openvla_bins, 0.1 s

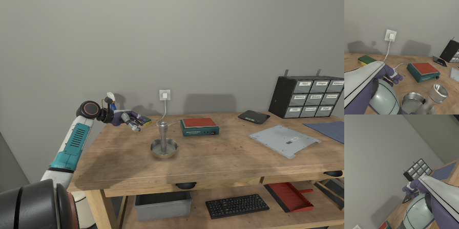R 442 80 228, -57 -26 78, 80 -38 46, 93, tips 15 -10 122, 21 103 119, 4 105 123, -13 105 119, -28 101 98. L -147 47 648, 82 55 13, -10 36 -93, 75, tips 15 -3 122, 21 -92 122, 4 -92 123, -12 -93 120, -28 -92 103. Camera 455, 0 -92 -40

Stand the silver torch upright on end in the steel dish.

done
